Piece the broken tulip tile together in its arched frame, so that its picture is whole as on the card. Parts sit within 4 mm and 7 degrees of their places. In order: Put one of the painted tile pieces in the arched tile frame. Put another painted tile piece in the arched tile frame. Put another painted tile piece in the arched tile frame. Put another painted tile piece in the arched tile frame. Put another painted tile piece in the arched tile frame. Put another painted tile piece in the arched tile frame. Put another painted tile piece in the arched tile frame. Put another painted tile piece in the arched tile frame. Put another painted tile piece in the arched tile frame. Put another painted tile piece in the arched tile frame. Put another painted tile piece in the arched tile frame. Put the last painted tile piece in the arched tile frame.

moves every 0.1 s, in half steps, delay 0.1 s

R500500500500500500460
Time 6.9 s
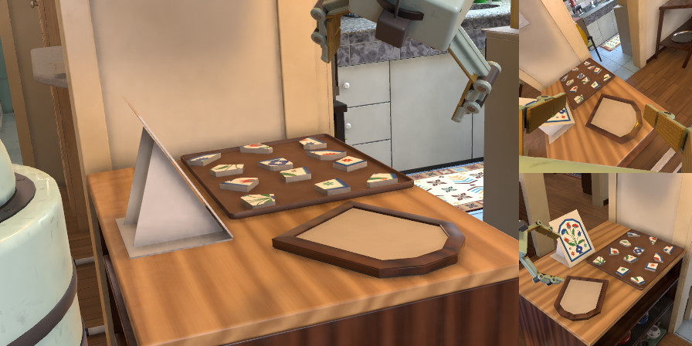C517 R541543487501565576583541464176e529371417

R500508504500500500460
R500520508498498502460
R497538528496490500460
R493552554494482496460
R488560583494474492460
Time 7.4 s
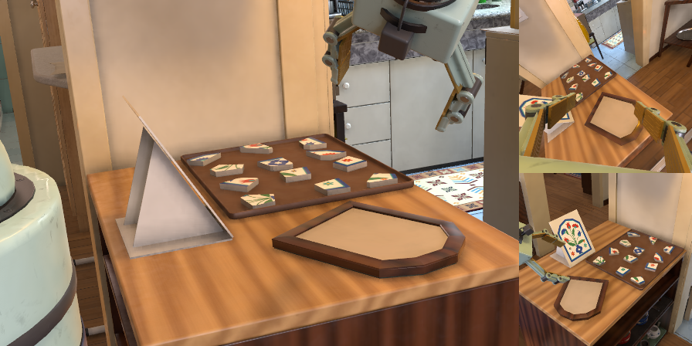C517 R540549491497567575585541467135e531374420

R485558601493468488460
R483556611493466484460
R480552617493466482465
R480550617495468480500
R480548617495468478500
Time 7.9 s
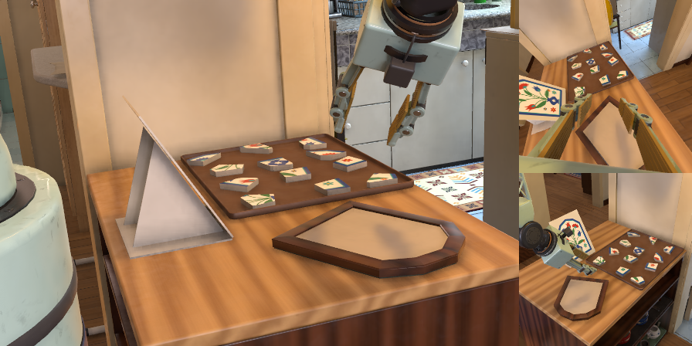C517 R536565520482572567596529494064e531387443

R480548617495470478500
R478548617497470478500
R478552617499472476500
R480554617499474476500
R479554607501476478500
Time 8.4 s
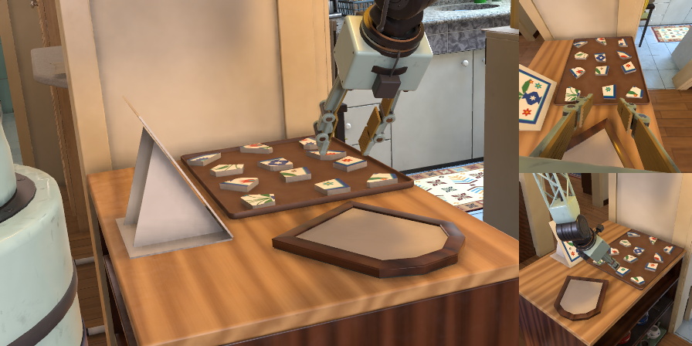C517 R530579551477579557597511523064e522401467

R482556589501482480500
R489548563501490486500
R496536534502496492500
R500522510
R502508502
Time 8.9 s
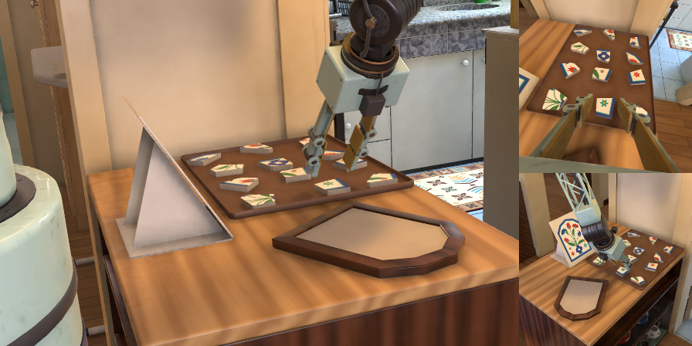C517 R526592568478582553593501536064e516415482

hold
R500500500
hold
hold
hold
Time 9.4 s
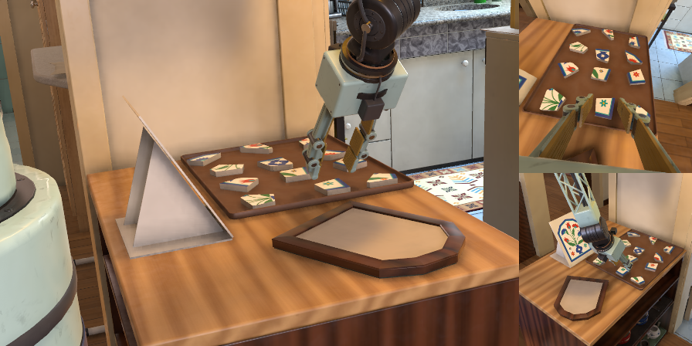C517 R526593569480582554594500535064e516416483

R500510500
R500518500
R500524500
R500522500500500498500
R502516500
R500510500
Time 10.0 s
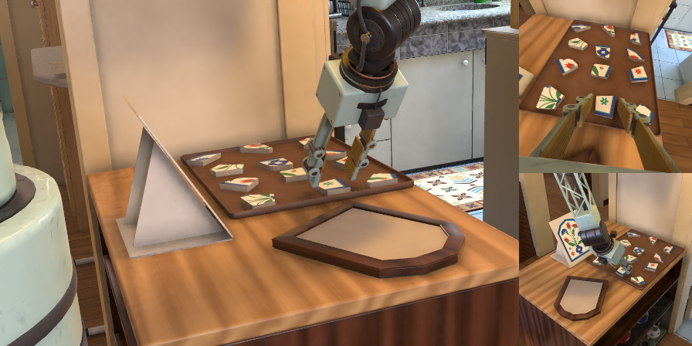C517 R526598568480582553593500536064e517420485

R500506500
hold
hold
R500500500500500500470
hold
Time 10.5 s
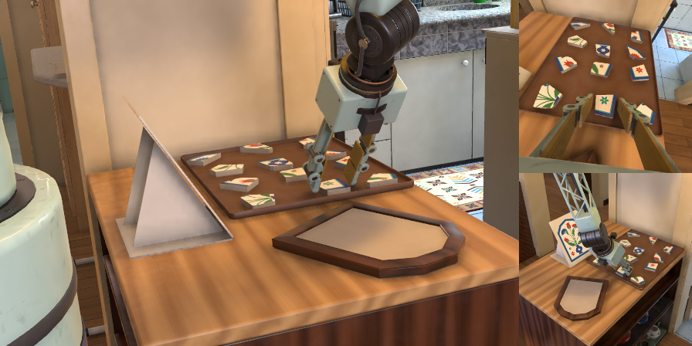C517 R526599569480582554594500535064e517421485

hold
hold
hold
hold
R502498500
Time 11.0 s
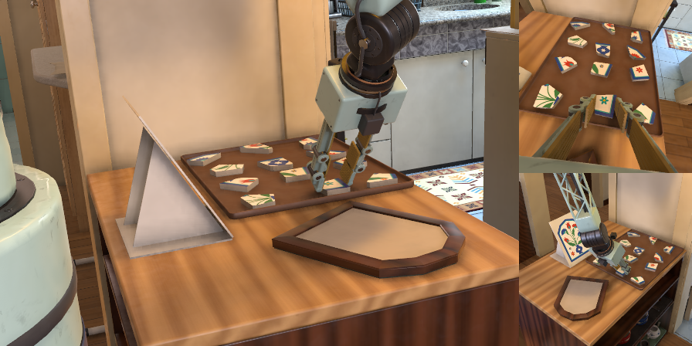C517 R526599569480582554593500535048e517421485

R502486500
R500472498500498500500
R498468492500486500500
R497472488500476500500
R497482488500476502500
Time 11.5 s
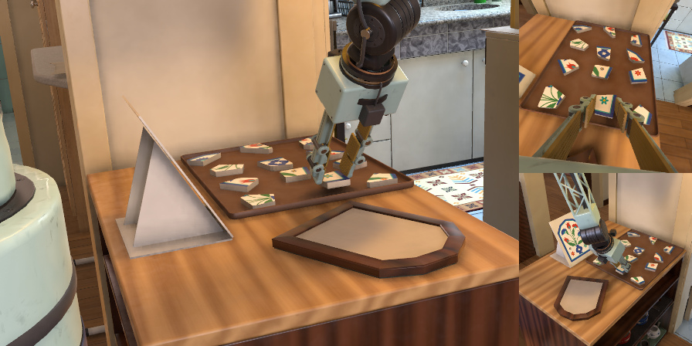C517 R526594568479582553592499539048e517417483

R498492490498482502500
R498500494500490502500
R500500498
hold
hold
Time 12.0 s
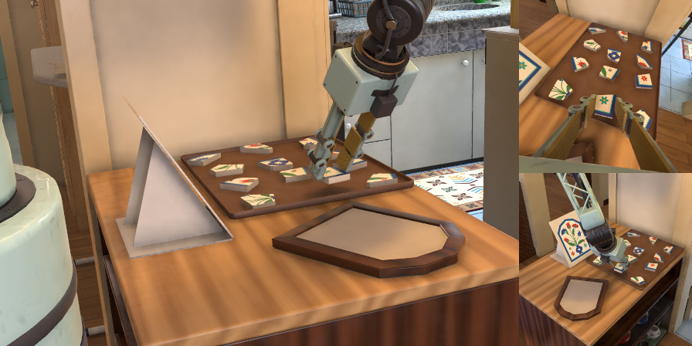C517 R526592566471582550586500551048e519417481

R498498498498494500500
R498496494498486500500
R495492486500472500500
R495492478500460502500
R495492472500446502500
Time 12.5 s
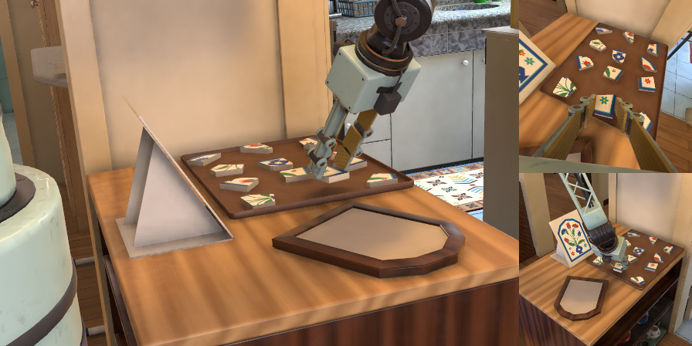C517 R525591564466582546580499560048e520418481

R494492466498436502500
R492492462498432502500
R490494462498432502500
R492496462498432502500
R492496462498430502500
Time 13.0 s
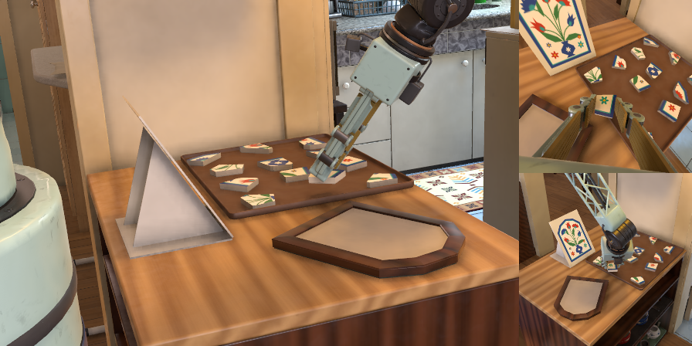C517 R523589555447582521535499594048e525425482

R490498462498430500500
R488498465498430500500
R488498463496430500500
R490498464496428500500
R488498465496428500500
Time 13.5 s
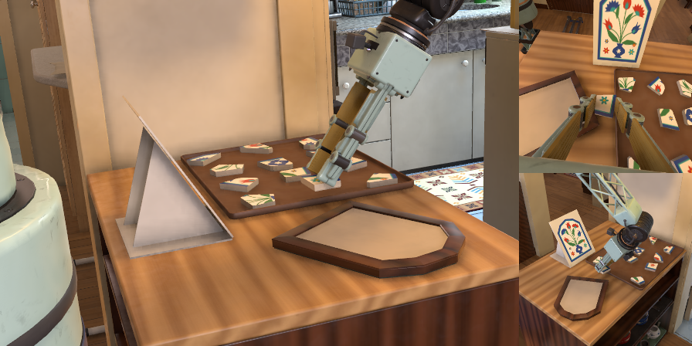C517 R521588545445582485472499596048e521434489

R488500463498428498500
R488498463498430498500
R488498465498428498500
R488498465496428498500
R488498465496428496500
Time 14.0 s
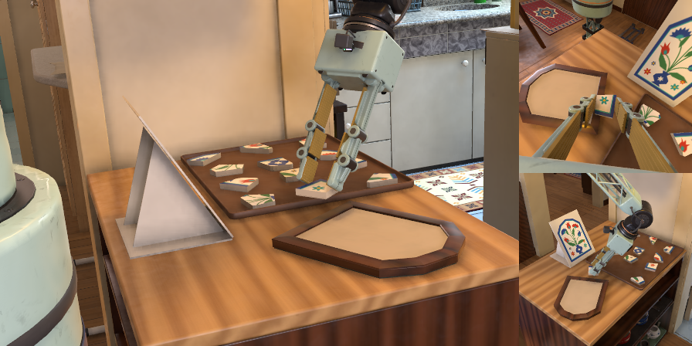C517 R519587535465582456420498560048e508436498

R490498462498428496500
R488500465498428496500
R488500465498428496500
R488500465498428498500
R488498463500430498500
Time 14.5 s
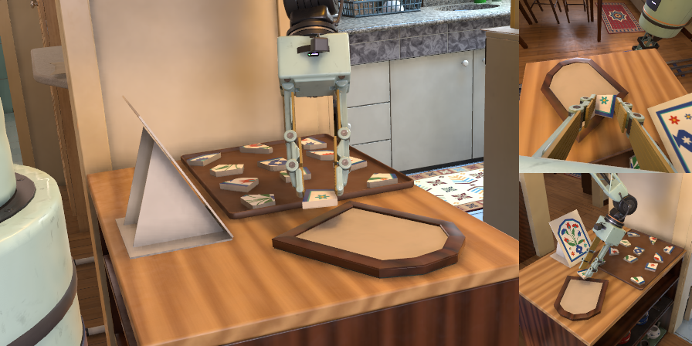C517 R517588525500582443400499499048e489428503

R488500463500430498500
R488500463500430498500
R488502465500432498500
R488504467500440500500
R489506473500450500500
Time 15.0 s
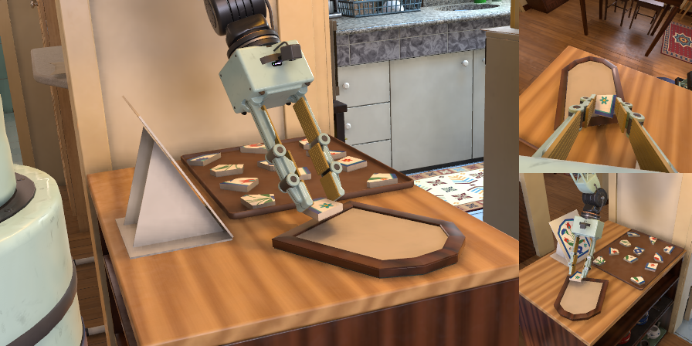C517 R515588515535582455421500439048e471414502

R491510482498466500500
R494510490498482500500
R498508496
R500504498
R500502500
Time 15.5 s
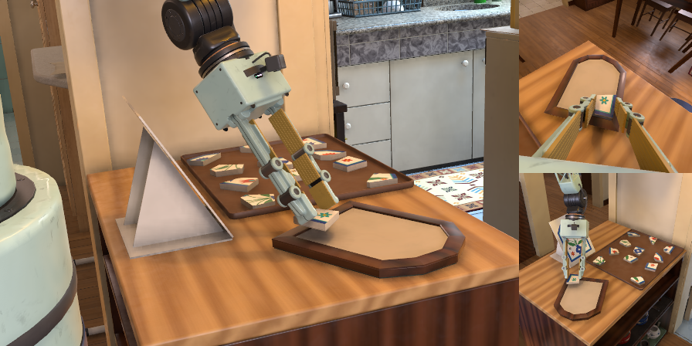C517 R513591511547582466441500419048e465410502

hold
hold
hold
hold
R500508500
R502516500
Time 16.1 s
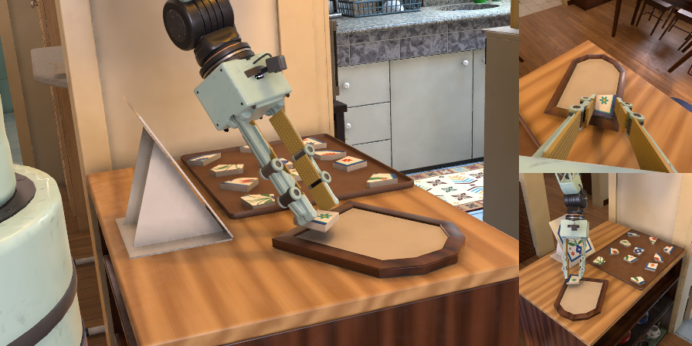C517 R513591511546582466440500420048e465410502

R502520500
R500518500
R498514502502500500500
R500510502
R498506500
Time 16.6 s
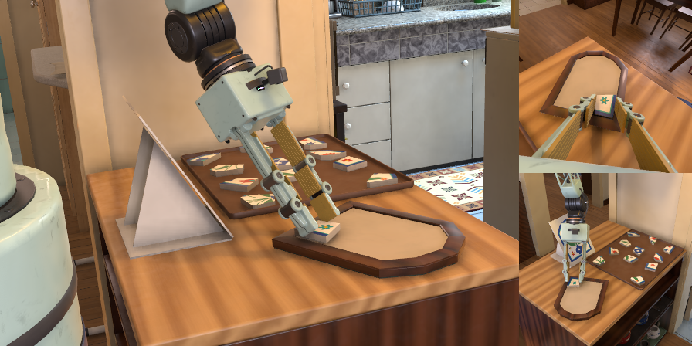C517 R513596511546582466440500420048e466415504

hold
R496502500
hold
hold
hold
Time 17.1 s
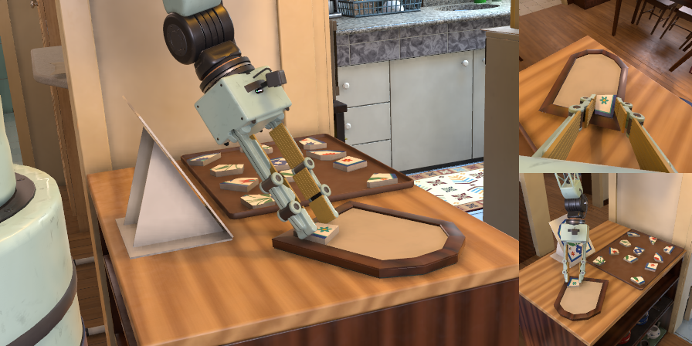C517 R512596511546582466440500420048e465415504

R500502500500500502514
R500502500500500502508
hold
hold
R500492500
R500478500
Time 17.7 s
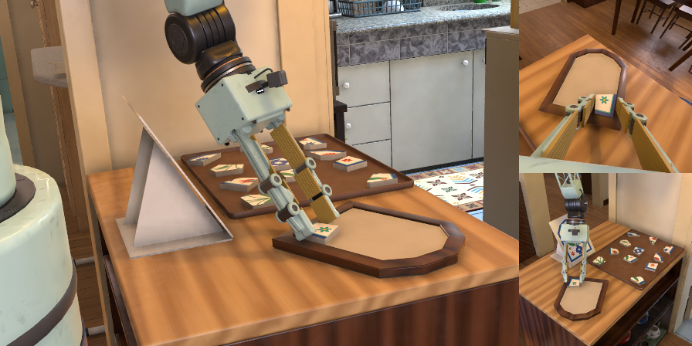C517 R512597511546582466440500420056e466415504

R497466518500496500500
R493460552500488500500
R488462587500480498515
R485468613500474498500
R482478625500472498500
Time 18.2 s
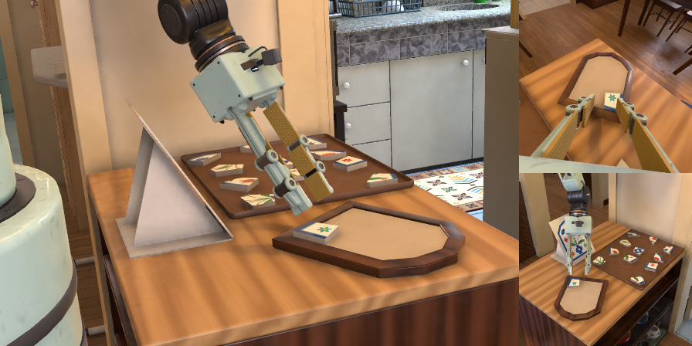C517 R511588521548582470447500415056e461410502

R482488629500470498500
R482492629502470498500
R484494629502468498500
R484496631504468498500
R484500631504468498500
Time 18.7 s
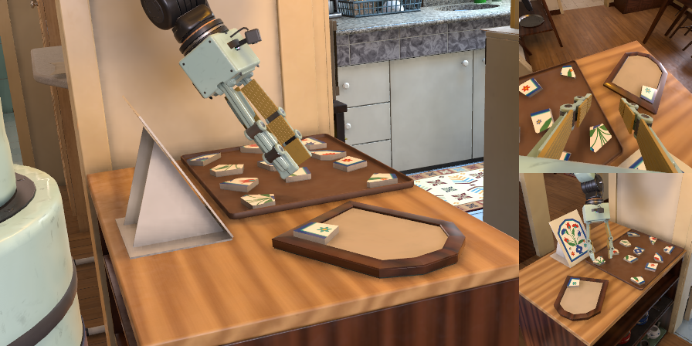C517 R506584555554582481471498404071e452416507

R482504631504466498500
R482506629506466496500
R484510629508466498500
R484516631506466498500
R486520623506468498500
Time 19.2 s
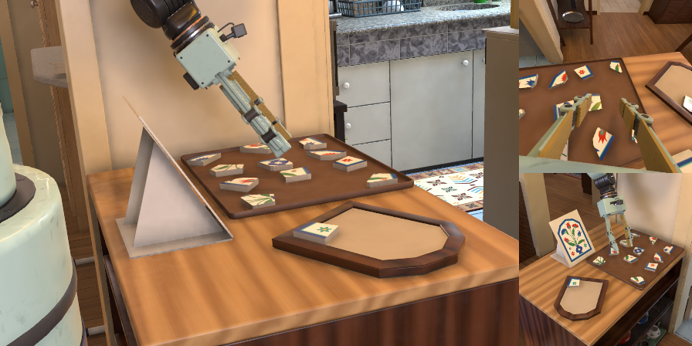C517 R501585590558582497498497400071e446428514

R485528609508472498500
R492528578508478498500
R496528546508486498500
R501522520506492500500
R500512506506494500500
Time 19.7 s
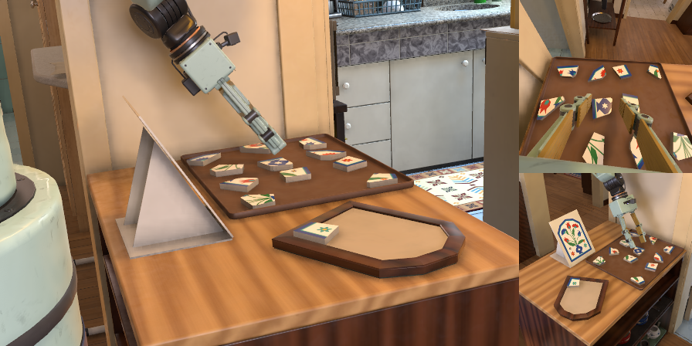C517 R498591614558581508517498401071e443444519

hold
R500504498
hold
hold
hold
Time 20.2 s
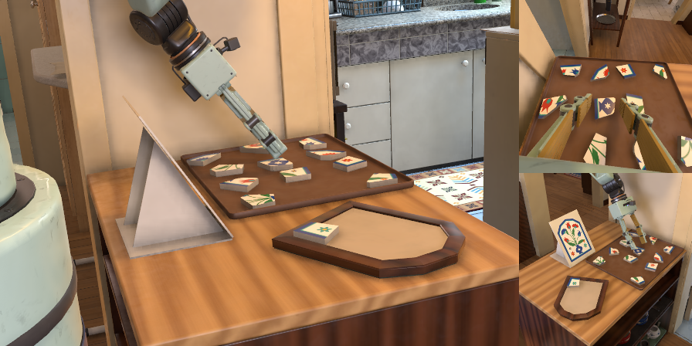C517 R498593615558581512519500402071e444444519

R500508500
R500518500
R500524502
R500522502
R500516500
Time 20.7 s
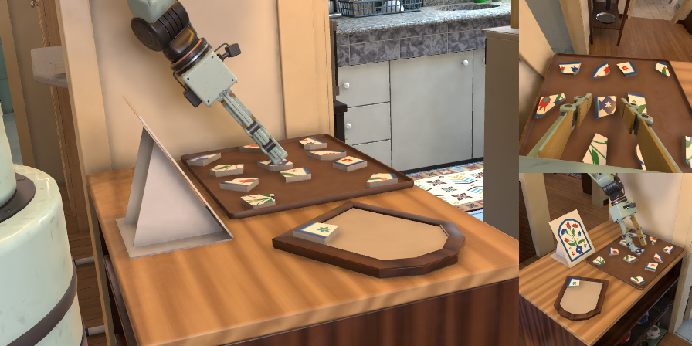C517 R498597615558581511519500402071e444446520

R500512500
hold
hold
R500500498
R500500500500500498469
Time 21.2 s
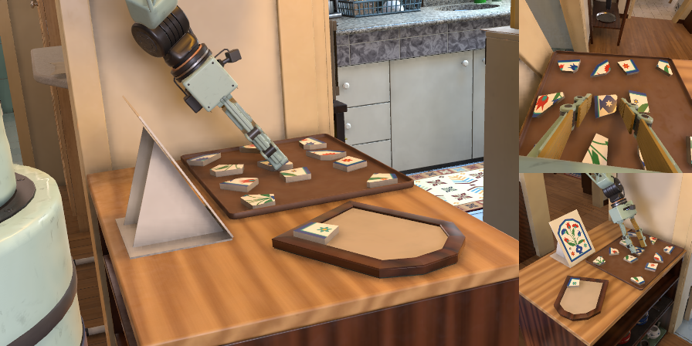C517 R498599615558581512519500402071e444448521

hold
R500500500
hold
hold
hold
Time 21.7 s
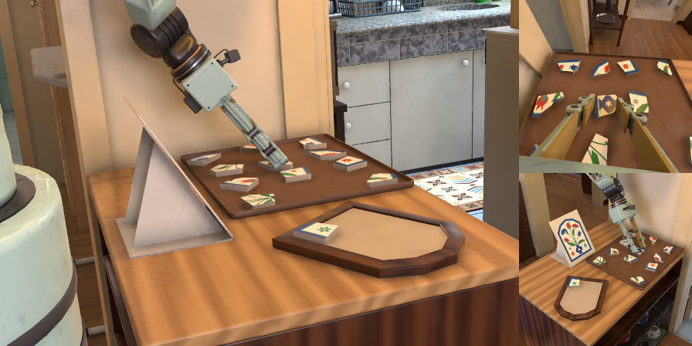C517 R498599615558580511519500402054e443449521

R500494500
R500480500
R503466486500498502500
R508460460500494502500
R511468447500494502500
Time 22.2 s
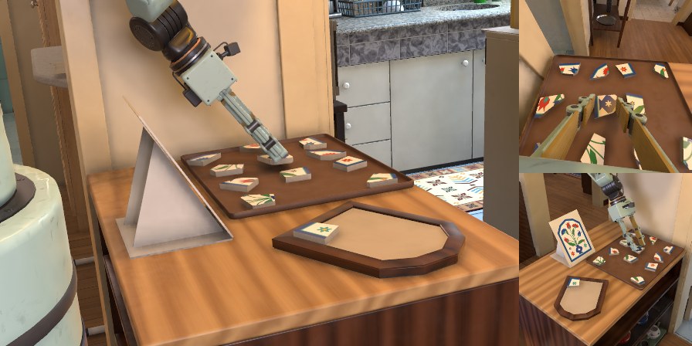C517 R498594613558580513521500402054e444444520

R512482455498496500500
R509494474496500500500
R505498488
hold
hold
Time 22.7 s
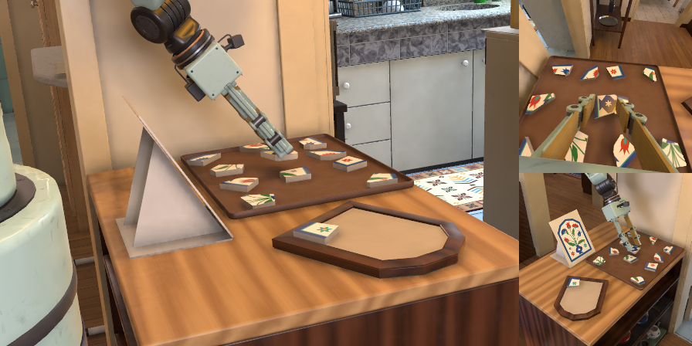C517 R501590605557581515524500403054e446433515

hold
R501500488500498500500
R507498470500496500500
R513494445500492500500
R518490421500490500500
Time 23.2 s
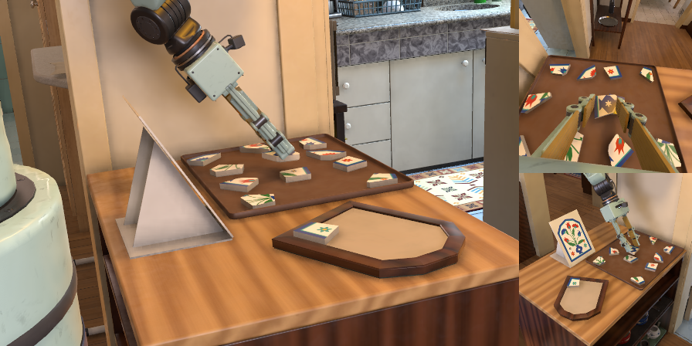C517 R502590600558580516526501403054e446431515

R523490401498488500500
R529490386496488500500
R532494382496490502500
R530496382496490502500
R530498384496490500500
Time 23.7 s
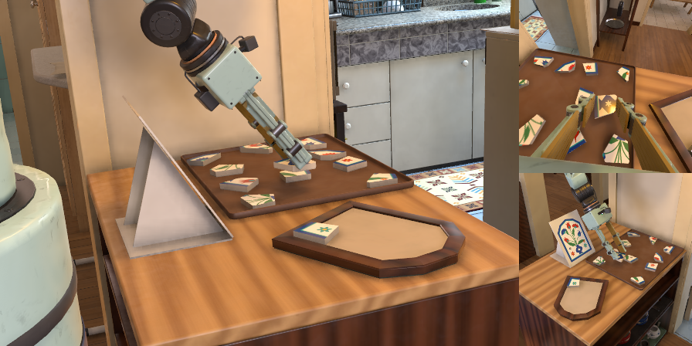C517 R508588573555580525539502408054e454414506

R532498384494490498500
R532500384496490498500
R532502382496488500500
R532504384496488500500
R530504384496488500500
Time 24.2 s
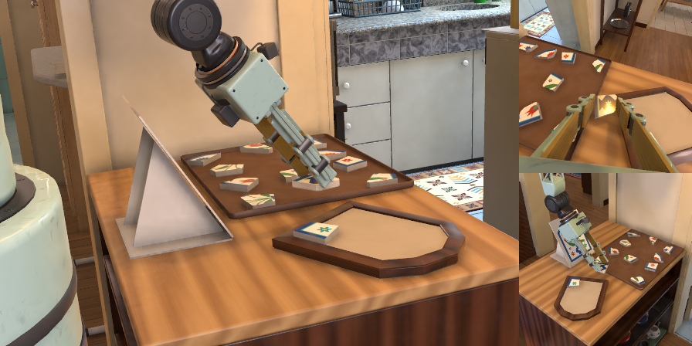C517 R516588541551580531551501414054e466404498

R527508395498490500500
R524510411498492500500
R517514443
R511516471498498498500
R506514490
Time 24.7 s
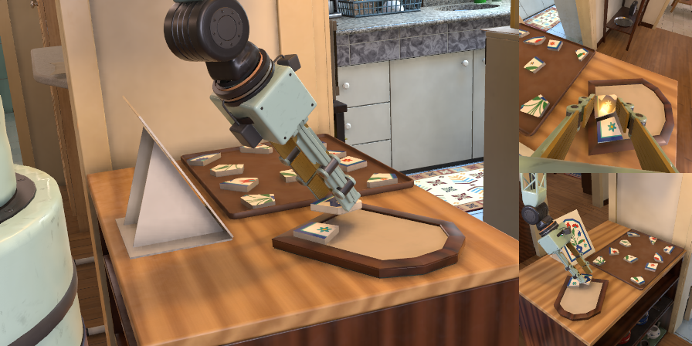C517 R521590519548580535558501418054e482404493

R502506498
hold
R500500500
hold
hold
hold
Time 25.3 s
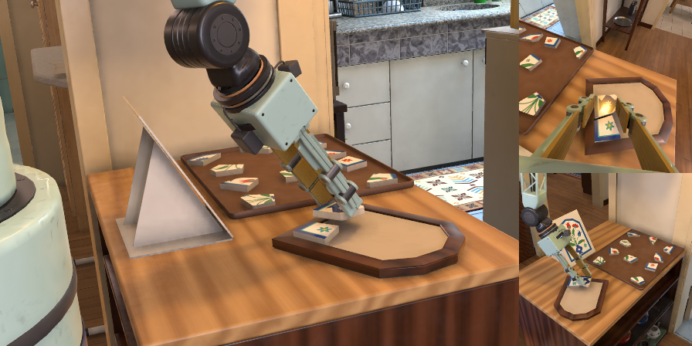C517 R522592518549580535558500418054e482406494

R500506500
R500512500
R500516500
R500516498
R500514500
R500510500
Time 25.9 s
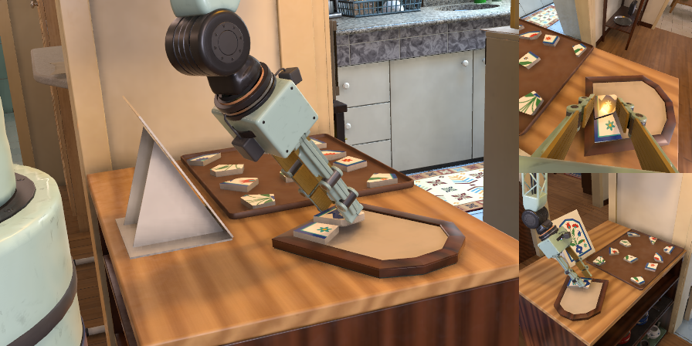C517 R522595518549580535558500418054e483409495

R498506498498500502500
R496504498
R496502498
R496502500
hold
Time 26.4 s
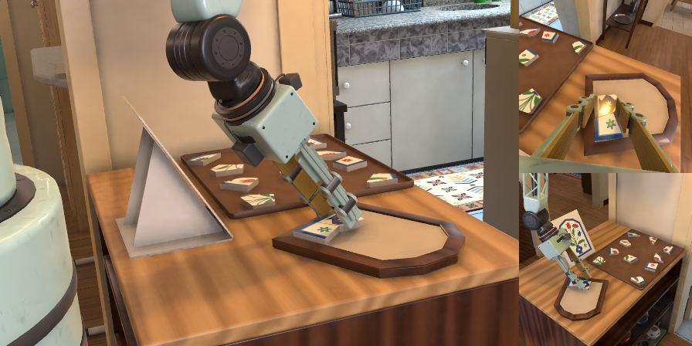C517 R521596518548581534558500418054e483410496

hold
R500502500500500500515
R500502500500500500507
hold
hold
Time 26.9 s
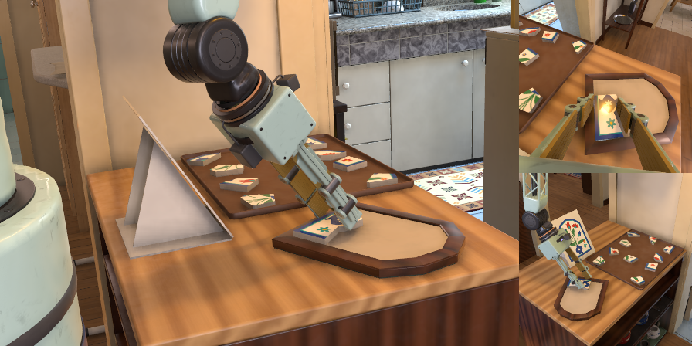C517 R521597518549580534558500418066e483411497

hold
hold
hold
hold
R500496500
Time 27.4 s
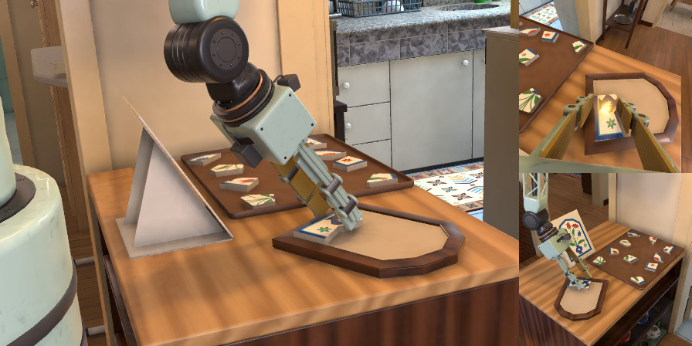C517 R521597518549581534558500418061e483411497

R500486500
R500474506
R506462534
R511458566500498500503
R517462597500496500500
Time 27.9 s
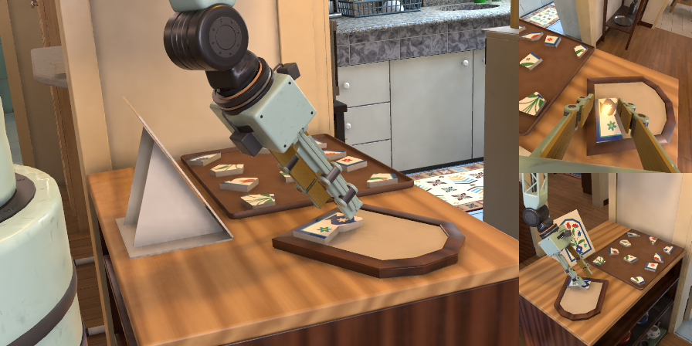C517 R521591521549580534558500418061e481406494

R520472617500494502500
R522482627500494502500
R522486627502494500500
R522490627502494500500
R522496627504494500500
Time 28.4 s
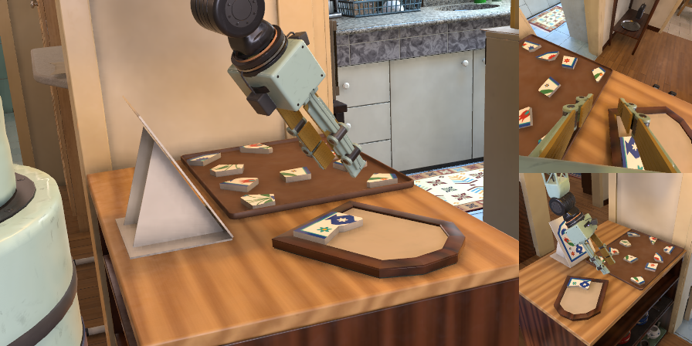C517 R527585551547581535561499421064e477402493

R524500627504492500500
R524504625504492498500
R524508625504494498500
R524514623506494498500
R521522609506494498500
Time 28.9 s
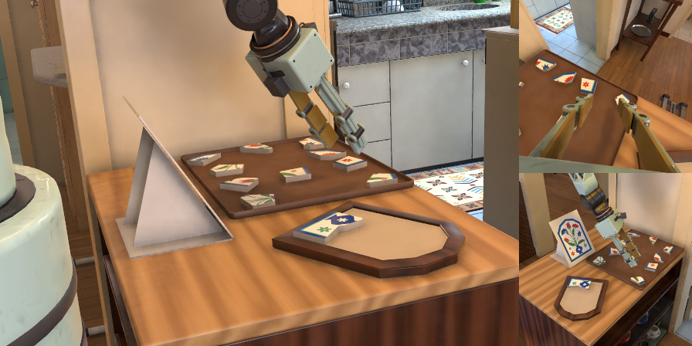C517 R532585585545582537564499423064e477413500

R518526591506494498500
R511528560
R507524530
R504514510504496498500
R504508504
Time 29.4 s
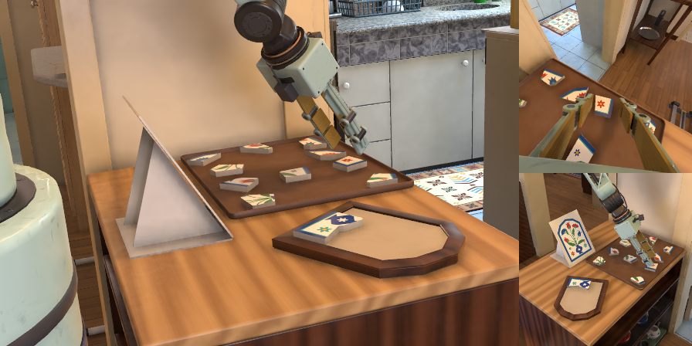C517 R536592605544581539566500425064e478427507

R502502500
R500500502502500500500
hold
R500500500
hold
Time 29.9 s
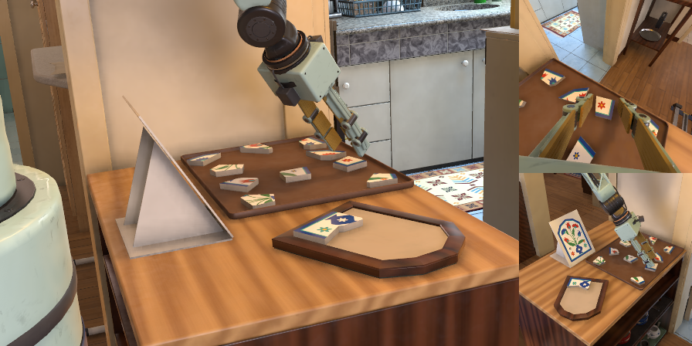C517 R536593605544580540567500426064e479428507

hold
R500508500
R500518500
R500524500
R500522498
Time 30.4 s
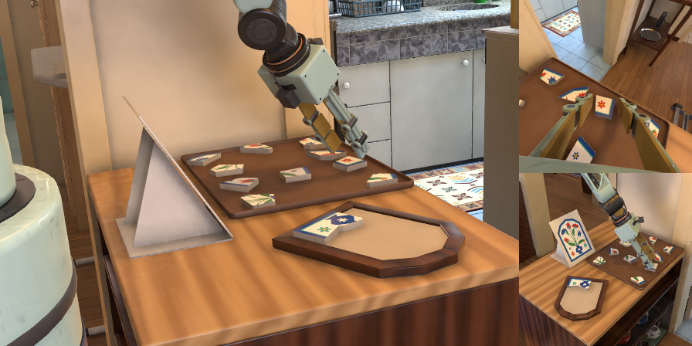C517 R536595605544580540567500426064e479429508

R500516498
R500512500
hold
hold
R500500500
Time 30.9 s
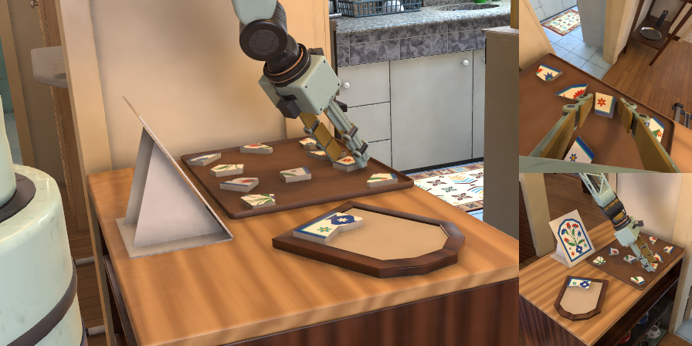C517 R536599605544580540567500426064e479433509

R500500500500500500470
hold
hold
hold
hold
